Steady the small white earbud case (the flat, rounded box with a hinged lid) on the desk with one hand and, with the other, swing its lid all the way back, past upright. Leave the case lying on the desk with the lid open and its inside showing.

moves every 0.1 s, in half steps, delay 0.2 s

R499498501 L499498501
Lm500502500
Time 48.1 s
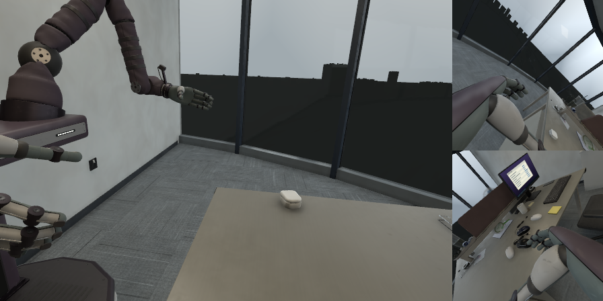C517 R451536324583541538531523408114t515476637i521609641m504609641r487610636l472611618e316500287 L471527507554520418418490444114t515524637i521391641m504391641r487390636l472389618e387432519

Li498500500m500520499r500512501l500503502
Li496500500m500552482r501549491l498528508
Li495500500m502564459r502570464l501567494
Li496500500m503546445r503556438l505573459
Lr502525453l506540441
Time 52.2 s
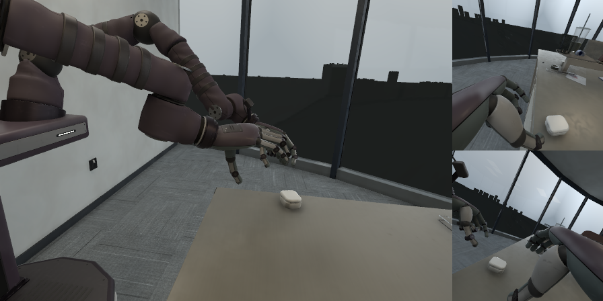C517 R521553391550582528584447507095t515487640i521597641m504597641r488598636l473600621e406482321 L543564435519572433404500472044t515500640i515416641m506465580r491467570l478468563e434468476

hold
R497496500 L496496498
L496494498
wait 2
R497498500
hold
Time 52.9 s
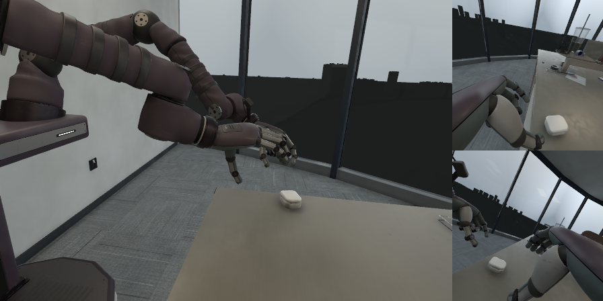C517 R521553391550582528584447506095t515487640i521597641m504597641r488598636l473600621e406482321 L543564434519572433404500472044t515500640i515416641m506465580r491467570l478468563e434468475

hold
L499504496t500499500i500501500
L502512490t500493500i500506499m500500499r500500499l500500499
L505528476t500498500i500503500m500500499r500501500l500501500
L510542464500502500500t500493500i500507499m500500499r500500499l500500499
L513556450t500502500i500499500m500500501r500500501l500500501
L515564440500504500500m500500501l500500501
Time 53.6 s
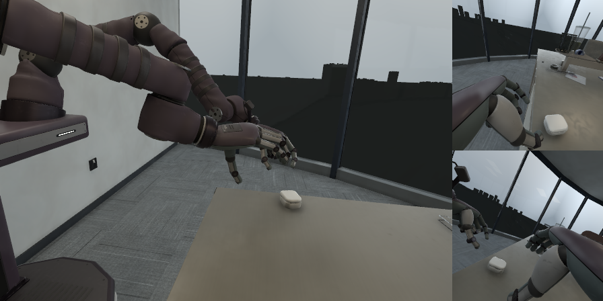C517 R521553391550582528584447506095t515487640i521597641m504597641r488598636l473600621e406482321 L544568432519572433404500472037t515495640i515421640m506465579r491468570l478469562e436471473

L515562437l500500501
L512556440501502499500
L509542454501502499500r500500499l500500499
L504528466
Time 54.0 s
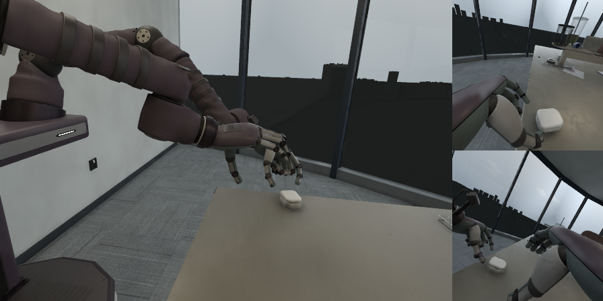C517 R521553391550582528584447506095t515487640i521597641m504597641r488598636l473600621e406482321 L546577423518572433403499474040t515498640i515419640m506465580r491468571l478468563e438480468

hold
hold
hold
L497500500
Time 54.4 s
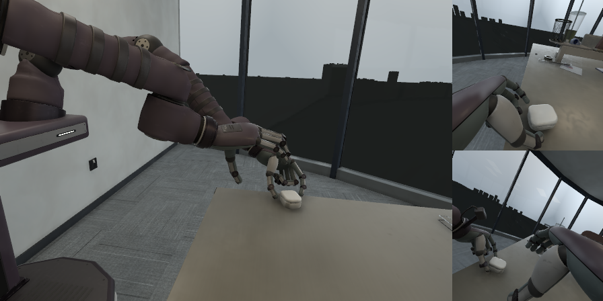C517 R521553391550582528584447506095t515487640i521597641m504597641r488598636l473600621e406482321 L547581418517572433403500475041t515498640i515419640m506465580r491468570l478468562e439487463

hold
hold
Lt500496500i500504500
L497502500
L496506501499500499500
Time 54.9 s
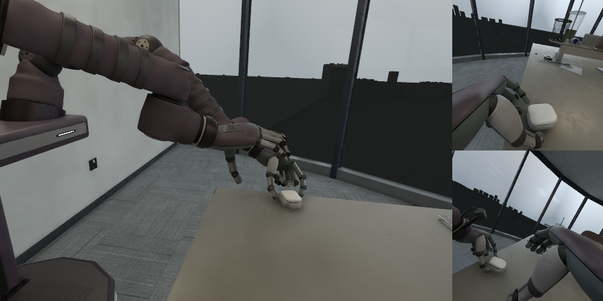C517 R521553391550582528584447506095t515487640i521597641m504597641r488598636l473600621e406482321 L547582418518572433403500475040t515498640i515419640m506465580r491468570l478468562e439488463

L496510501t499500500
L497510503t500494500i500508499m500500498r500500498l500500499
L499508501t500499500i500503500m500500499r500500501l500499500
L500508500t500491500i500509499m500500498r500500498l500499498
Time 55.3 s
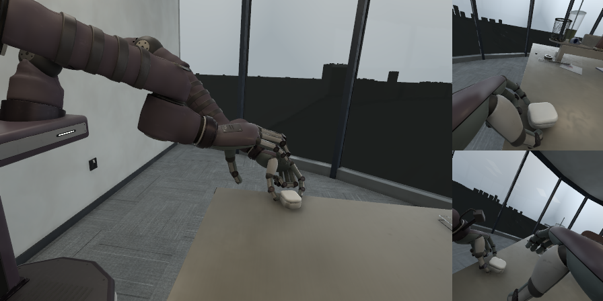C517 R521553391550582529584447506095t515487640i521597641m504597641r488598636l473600621e406482321 L547583418518572433403500475035t515494640i515423640m506465580r491468570l478468562e439488463

L497510500t499502500i500495501m500500501r500500501l500500501
L497498500t498502500
Lt497504500i500492501
Lt496503500i499494501
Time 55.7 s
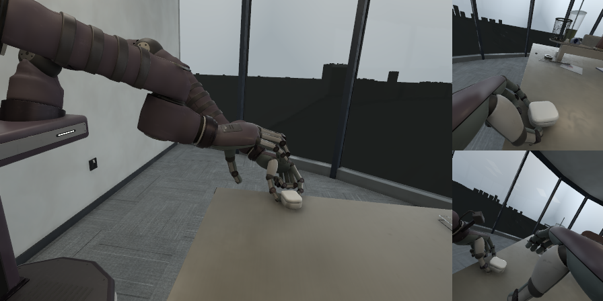C517 R521553391550582529584446506095t515487640i521597641m504597641r488598636l473600621e406482321 L547584418518572433403501475029t517491640i516428640m506465579r491468569l478468562e439490463

Lt497503499
L497498500t497502499i499498500
hold
Lt499498501i500505500
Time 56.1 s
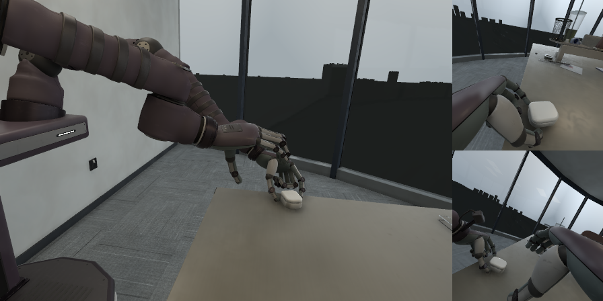C517 R521553391550582529584447506095t515487640i521597641m504597641r488598636l473600621e406482321 L547584418518572433403500475035t515494639i515422641m506465580r491468570l478468563e439489463

Lt500492501i500512500
Lt500491501i500512500
Lt499491500i500506500
Lt499501500i500504499
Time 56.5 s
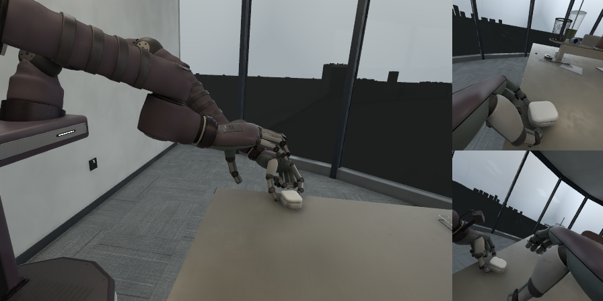C517 R521553391550582529584447506095t515487640i521597641m504597641r488598636l473600621e406482321 L547583418518572433403500475027t516490640i515430641m506465580r491468570l478468563e439489463

Lt500494499i501512496m500500497r500500497l500500497
Lt500485497i502520493m500500496r500500496
Lt500481497i502520493m500500496l500500497
Lt500478497i502521494m500500496r500499496l500499497
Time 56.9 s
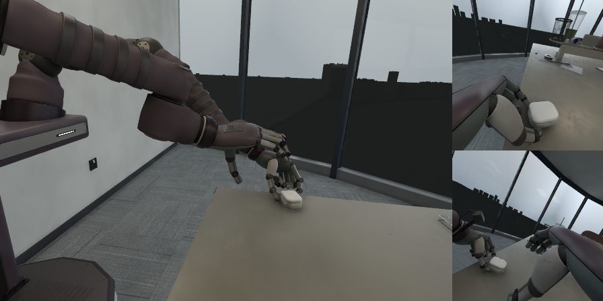C517 R521553391550582529584447506095t515487640i521597641m504597641r488598636l473600621e406482321 L547584418518572433403500475025t516490640i515433640m506465578r491468568l478468561e439489463

Lm500500496l500499497
Lm500500496r500499497l500499497
Lt500481497i502517495m500500496r500499497l500499497
Lt499488498i501511497m500500496r500499497l500499497
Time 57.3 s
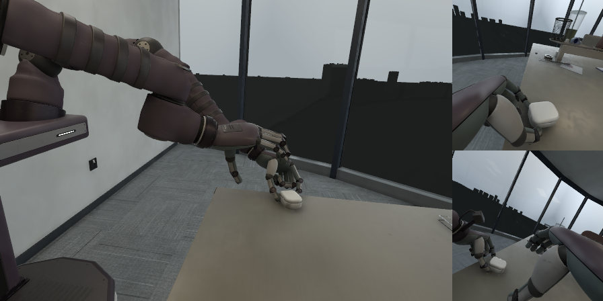C517 R521553391550582529584447506095t515487640i521597641m504597641r488598636l473600621e406482321 L547584418518572433403500475025t516490640i515434640m506465572r491467563l478467557e439489463

Lt499490499i501509498m500499496r500499497l500499497
Lr500499497
R500500503 L497496500500502500500m500498498r500499498l499499498
R503502509 L494494500500504500500r500498498l499499499
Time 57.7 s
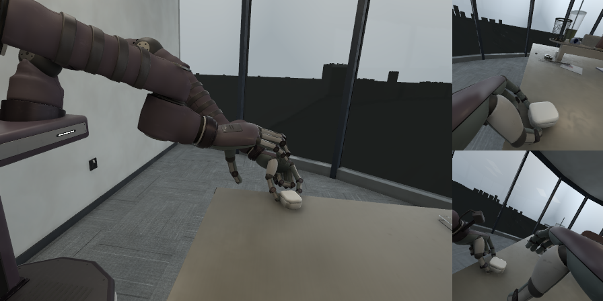C517 R521553391550582529584447506095t515487640i521597641m504597641r488598636l473600621e406482321 L547584418518572433403500475026t516490640i515434641m506464567r491465559l478466553e439489463

R508510517500502500500 L492494500500508500500
R516518529 L486494499500512500500
R524528541499504499500 L480494499500518500500
R531534551500504497500 L476496498500524500500
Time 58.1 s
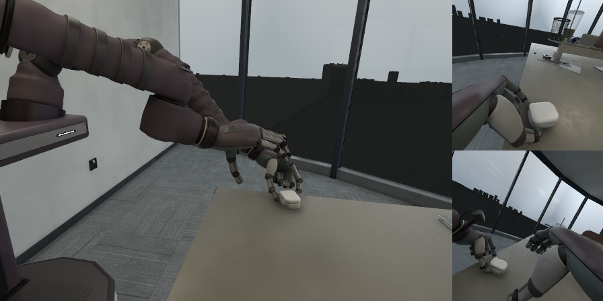C517 R521554392550582528584447506095t515487640i521597641m504597641r488598636l473600621e407483322 L546583418516572432403500477027t515490640i515434641m506463566r491463557l477465552e439489464

R529538552500506497500 L475498496499526501500t501489499i501511497
R527536546 L477496496499522501500t501486498i501513496
R523532539 L476500492499520501500t501484498i501515495
R520530533499504499500 L479496495499518499500t501482498i501517495
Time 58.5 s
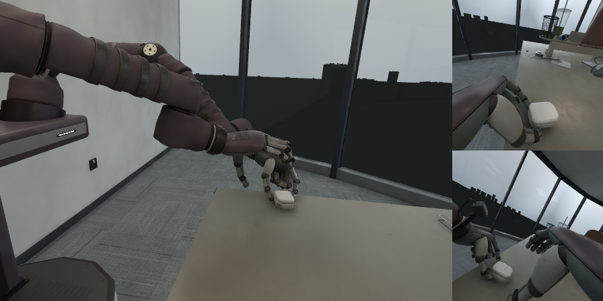C517 R526559399551582527584446504095t515487640i521597641m504597641r488598636l473600621e412488328 L542583417507572431401499489027t515490640i515434641m506463566r491463557l477465552e439491475

R520534533499504499500e520544539 L482496498499518499500t501489499i501511497e473610585
R519536535499506499500 L483494505500518497500t501487499i501513497e472610567
R515532527 L486496508499516499500t501484498i502515496e474584540
R509522519 L487498507t501487498i502513496
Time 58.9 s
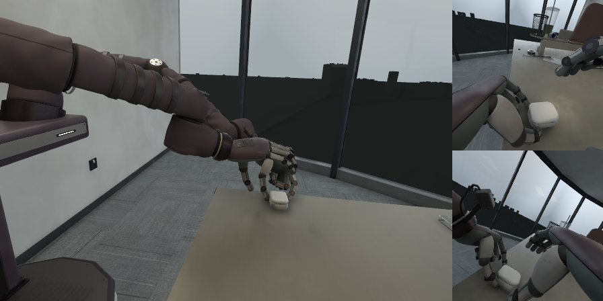C517 R530565405552581526584446503095t515487640i521597641m504597641r488598636l473600621e416494335 L540583416500572431400500500026t515490640i515434641m506463566r491463557l477465552e437503490

R504512510 L490498501497506500500t500490499i501510497
hold
R499500501501500499500 L494498497500502500500
Lt501490499
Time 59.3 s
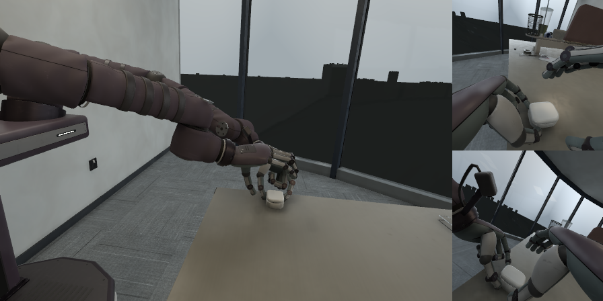C517 R532569408553581525584445502095t515487640i521597641m504597641r488598636l473600621e418499339 L538583417496572430400500505026t515490640i515433641m506463566r491463557l477465552e434513495

hold
hold
R507504507500504503500
R521512516500510506500
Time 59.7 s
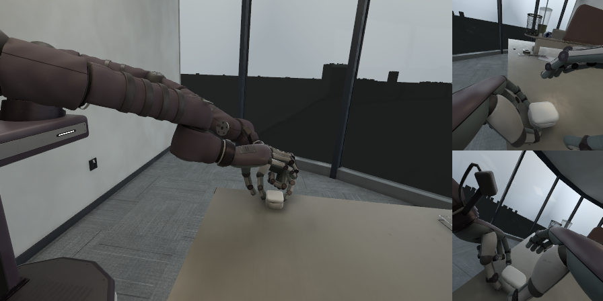C517 R532569409553581525583445501095t515487640i521597641m504597641r488598636l473600621e418500339 L538583417496572430400500506027t516490640i515434641m506463566r491463557l477465552e434514495

R532518522501512507500
R537520520
R538514511
R534508504500502500500
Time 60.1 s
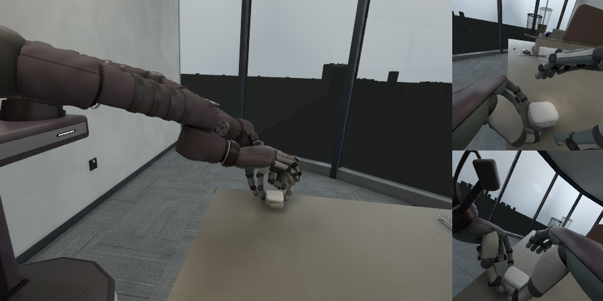C517 R535571411552582523585448497095t515487640i521597641m504597641r488598636l473600621e420500344 L538583417496572430400500506026t516490640i515434641m506463566r491463557l477465552e434514495

R528502498
R523498495
R516496496
R510494496t499502500 Lt500489499i501514496
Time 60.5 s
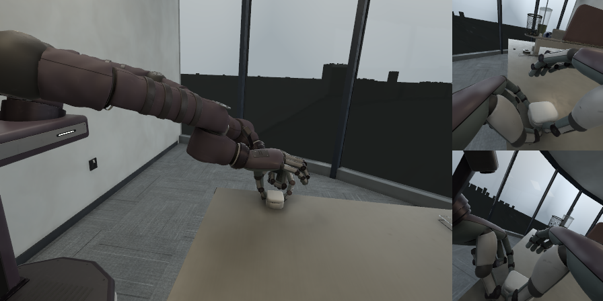C517 R541573412551583522585448496096t516485640i521597641m504597641r488598636l473600621e422501352 L538583417496572431400500506026t516489639i515433641m506463566r491463557l477465552e434514495

R506492497t499504500 Lt500488499i502517495
R504490496 Lt499487498i502520494
R503488497t498505501 Lt499485498i503522493
R503486497t498505501 Lt499483497i503524492
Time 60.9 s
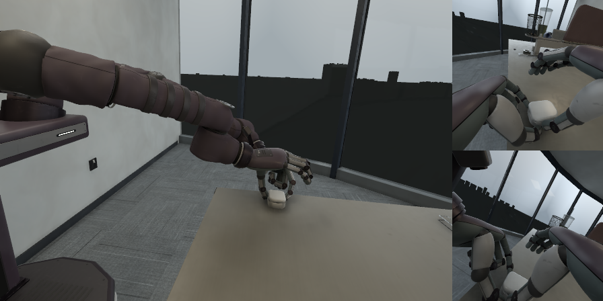C517 R542572412551583522586449496098t516484639i521597641m504597641r488598636l473600621e422501354 L538583417496572430400500506025t517487640i514431641m506463566r491463557l477465552e434514495

R504482499t498506501 Lt498482497i503525492
R504482499t498506501
R503478497t498506501
R503476497t499506501
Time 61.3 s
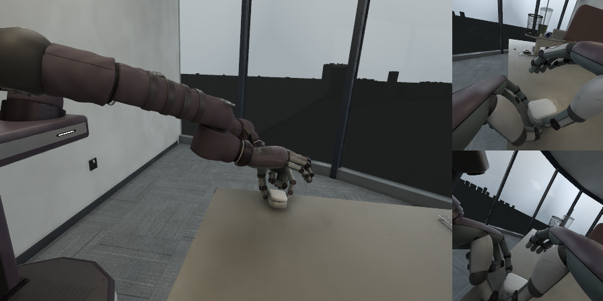C517 R543571412551583522586449496097t515485639i521597641m504597641r488598636l473600621e422500354 L538583417496572430400500506024t518486639i514431641m506463566r491463557l477465552e434514495

R504474496t499506501
R506474497
R512474495e503494509
R516474494e504496513
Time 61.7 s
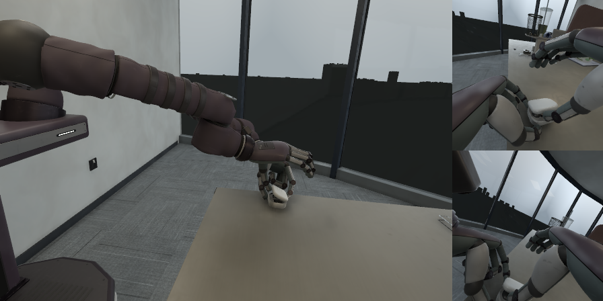C517 R543567411551583522586448496094t515487640i521597641m504597641r488598636l473600621e422497354 L538583417496572430400500506024t517487639i514432641m506463566r491463557l477465552e434514495

R523476492
R527478491
R530486491t498501500
R530490494t500497500
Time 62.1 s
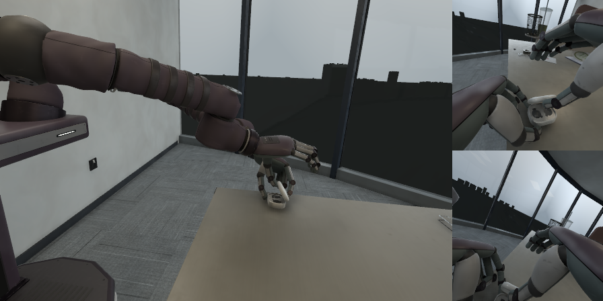C517 R547563410551583522585448496091t514491640i521597641m504597641r488598636l473600621e423495357 L538583417496572430400500506025t515488639i515433641m506463566r491463557l477465552e434514495

R530498494
R527500494t501497500
R521502494
R517500495
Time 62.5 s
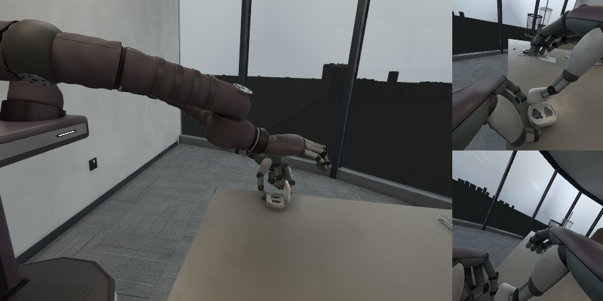C517 R552563409551583522585448496094t514487640i521597641m504597641r488598636l473600621e424497364 L538583417496572430400500506025t515488639i515433641m506463566r491463557l477465552e434514495

R512498495t501500500
Rt500501499
hold
R497496500
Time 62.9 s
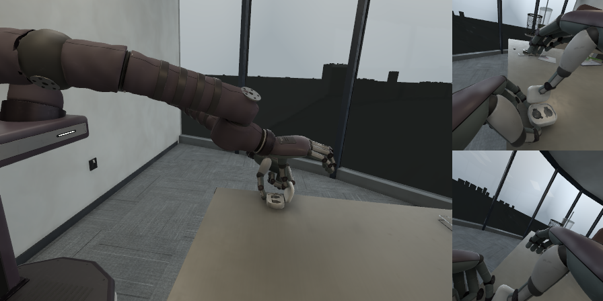C517 R555563409551583522585448496097t515485639i521597641m504597641r488598636l473600621e424499368 L538583417496572430400500506025t515488639i515433641m506463566r491463557l477465552e434514495

Rt500503500
hold
Rt500502501
Lt500482497i503521493
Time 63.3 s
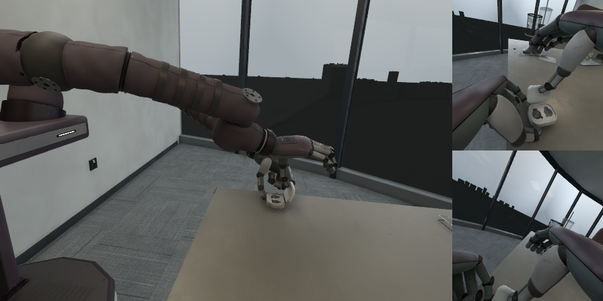C517 R555563409552583522585448496095t515486639i521597641m504597641r488598636l473600621e424499369 L538583417496572430400500506025t515488639i515433641m506463566r491463557l477465552e434514495

Lt500492499i501510497
Lt500501500i500499500
Rt500503501 Lt500502500i500497500
Lt500504500i500495500
Rt500502500 Lt500509500i500488500m500501505r500502504l501502503
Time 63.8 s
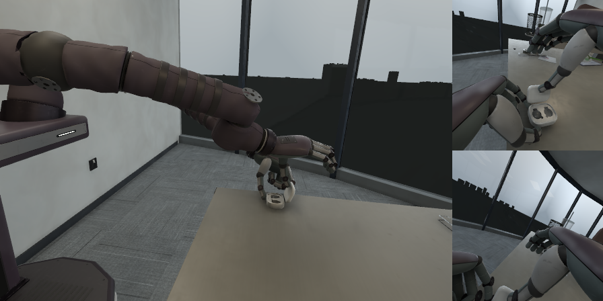C517 R555563409552583522585448496095t515486639i521597641m504597641r488598636l473600621e424499369 L538583417496572430400500506027t515489639i515433641m506463566r491463557l477465552e434514495

Li500487500m500502508r500502506l501502505
Rt500498500 Lt499505500i500489500m500502509r500502506l500502506
Rt500498500 Lt499504500i500490500m500501507r500501507l500501506
R489498500 L497496503t499511500i500485499m500500505r500502506l500501505
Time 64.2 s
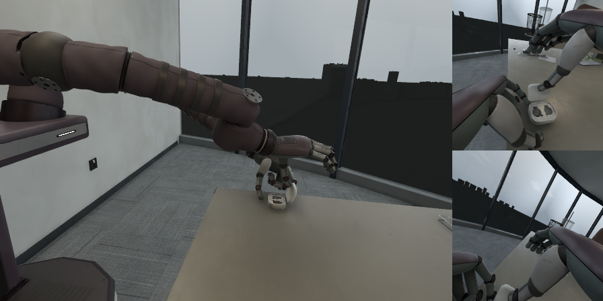C517 R555563409552583522585448496093t515489640i521597641m504597641r488598636l473600621e424499369 L538584417496572430400500506040t516498640i515422640m506464571r491465561l478467555e434514495

R483496499e500480492 L498494507t499512500i500492500m500500503r500502505
R470492500e500468470 L499488520t499509499i500499500m500500502
R458484498e498458450 L497482532t500502500i500504501l500500501
R441474495e487454419 L494472549t501495500
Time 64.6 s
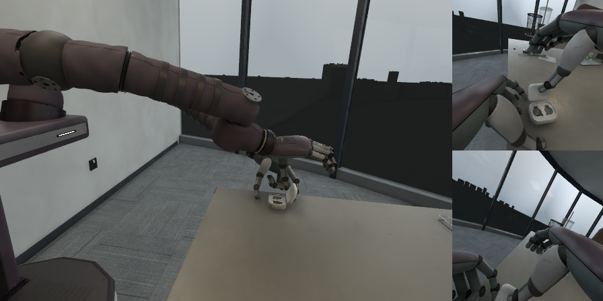C517 R555563409552583522585448496095t515487640i521597641m504597641r488598636l473600621e424496367 L538583417496572431400500506059t515510640i515407640m506465579r491468569l478468562e433514496

R427462489 L491460561
R414452478 L485446569t500496500
R406446470 L477436573
R407444461 L472428570
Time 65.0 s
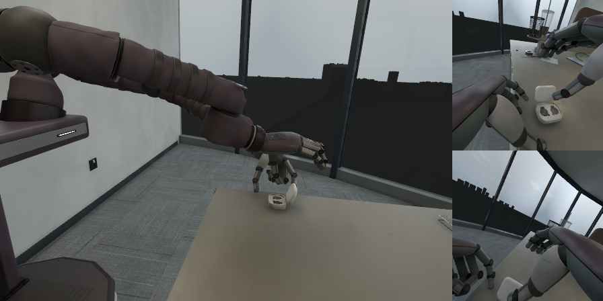C517 R548560409552583522585448496095t515487640i521597641m504597641r488598636l473600621e423491357 L538580424496572431400500506054t515507639i515410641m506465579r491468570l478468562e432512501

R414446457 L467426561
R425454458 L467432550
R439462461e464458443 L470442539e474464546
R456472470 L475456526e479478536
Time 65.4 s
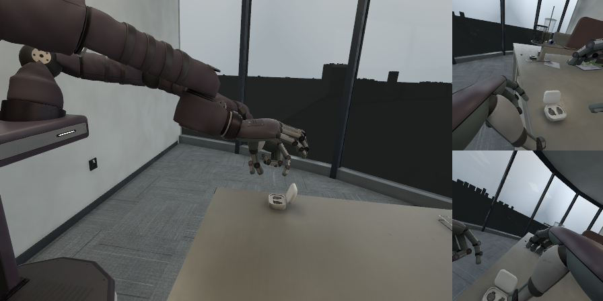C517 R534551403552582522585447496095t515487640i521597641m504597641r488598636l473600621e417480341 L534570435496572431400500506053t515506639i515411641m506465579r491468570l478468562e428504512

R470480479 L482470516e486488521
R481488488 L488480508e492492512
Le499498501
hold
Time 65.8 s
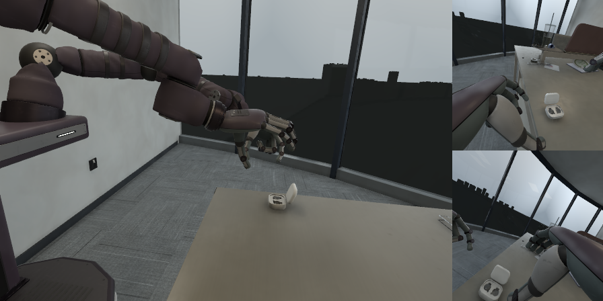C517 R526546398552582522585447496095t515487640i521597641m504597641r488598636l473600621e411475333 L530562440496572431400500506053t515506639i515411641m506465579r491468570l478468562e424499519

hold
hold
hold
hold
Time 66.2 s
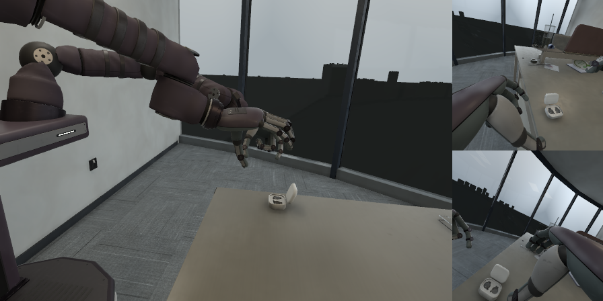C517 R524546397552583522585448496095t515487640i521597641m504597641r488598636l473600621e411473332 L530561441496572431400500506053t515506639i515411641m506465579r491468570l478468562e424498520

hold
hold
hold
hold
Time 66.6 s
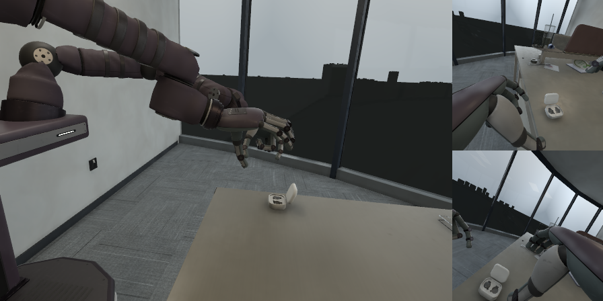C517 R524546397552583522585448496095t515487640i521597641m504597641r488598636l473600621e411473332 L530561441496572431400500506053t515506639i515411641m506465579r491468570l478468562e424498520

hold
hold
hold
hold
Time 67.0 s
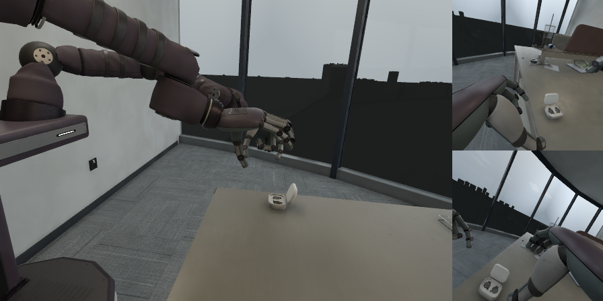C517 R525546397552583522585448496095t515487640i521597641m504597641r488598636l473600621e411473332 L530561441496572431400500506053t515506639i515411641m506465579r491468570l478468562e424498520

done
